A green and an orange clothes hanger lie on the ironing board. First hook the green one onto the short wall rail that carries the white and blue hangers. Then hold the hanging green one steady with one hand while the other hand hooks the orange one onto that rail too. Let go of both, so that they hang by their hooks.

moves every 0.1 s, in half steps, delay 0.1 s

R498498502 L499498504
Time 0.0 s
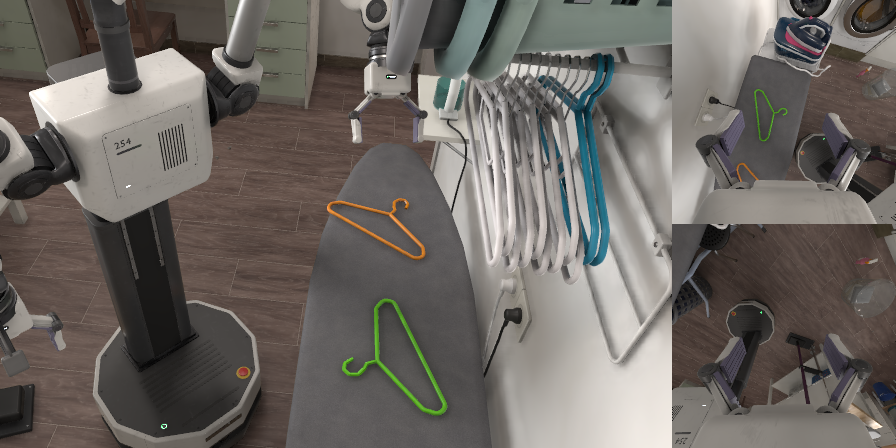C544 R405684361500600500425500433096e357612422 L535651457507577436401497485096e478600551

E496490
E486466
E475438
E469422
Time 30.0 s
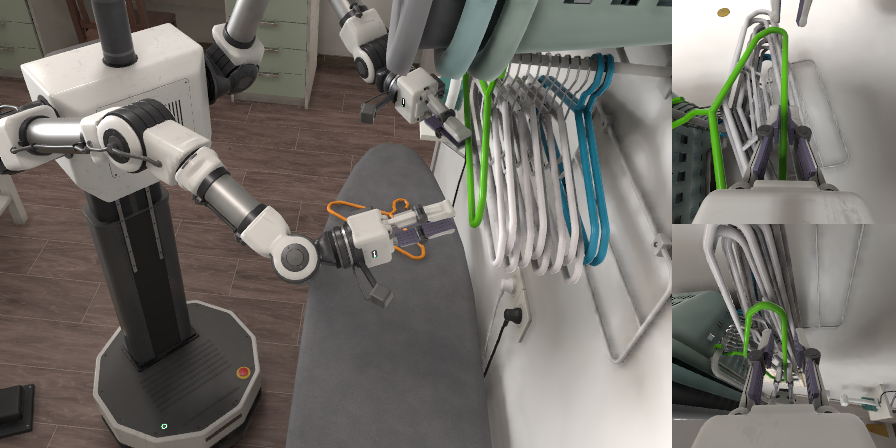C544 R551644403595476521520596519026e435637435 L559634440556513418509597522009e484588538

R529492505
R521492506
R510494505
hold
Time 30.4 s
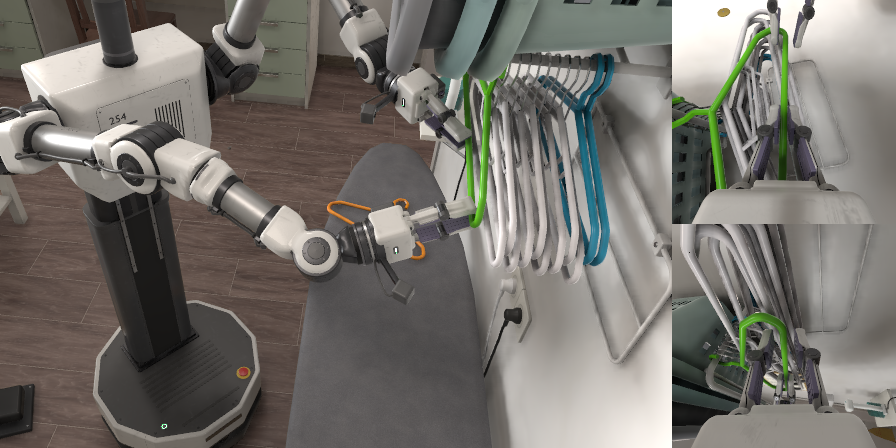C544 R558642404595475520521596520026e438646434 L559634440556513418509597521009e484588538

hold
hold
hold
R495498504500500500474
hold
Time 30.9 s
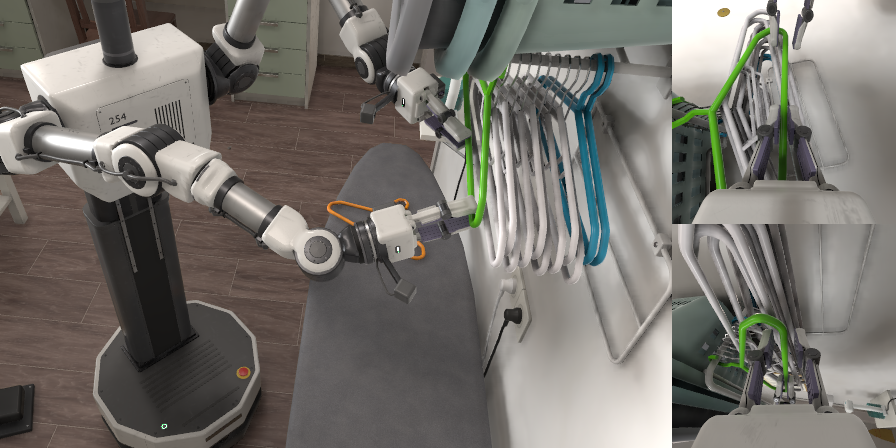C544 R558642404595475520521596520026e439647434 L559634440556513418509597522009e484588538

hold
R492498503
hold
hold
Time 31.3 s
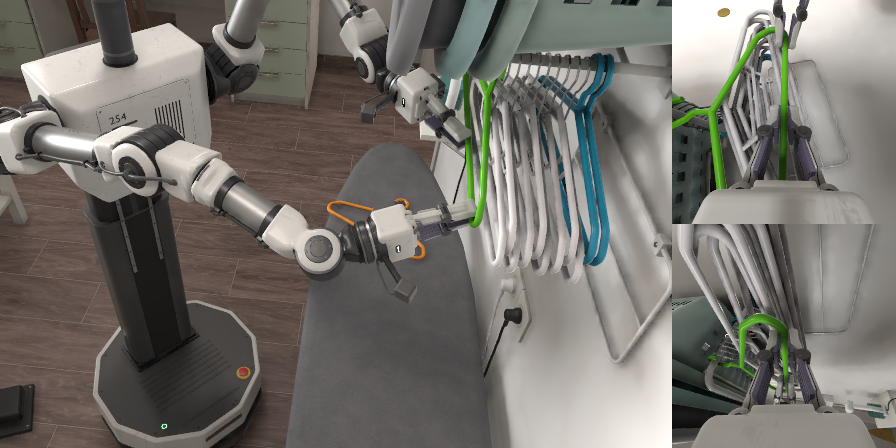C544 R558642404595476520521596520009e439647434 L559634440555513418509597521009e484588538

R492498503499500498500
hold
hold
L497504503501500502515
hold
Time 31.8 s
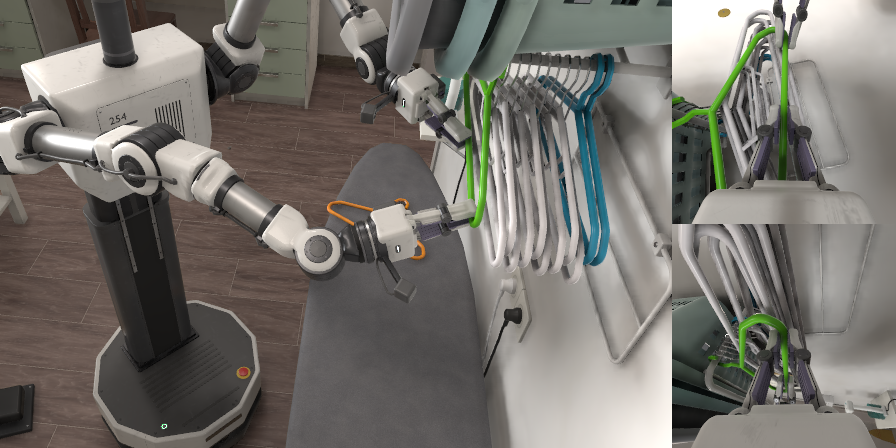C544 R558642404595475519521596520009e439647434 L559634440555513418509597521009e484588538

hold
hold
L491496499
L475496502
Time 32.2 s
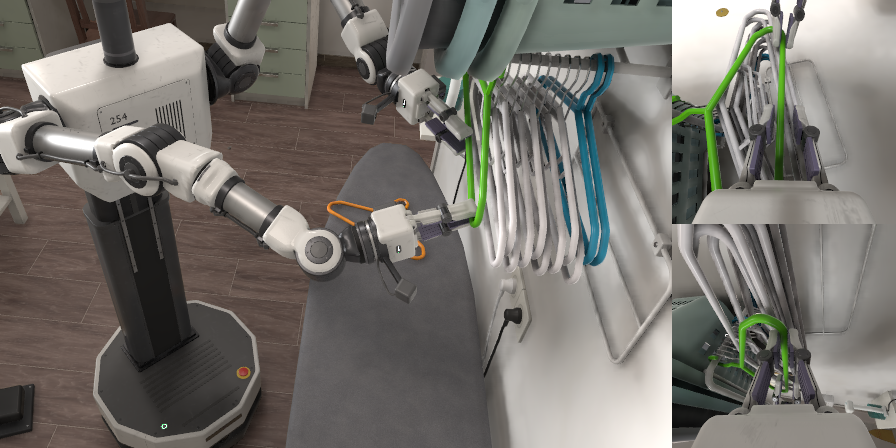C544 R559642404595475520521596520009e439647434 L560635440555514418509597522024e484588538

R492498503 L458502506500500500512
L452524508499500503500
L458552506497502505500
L468582505497504510500
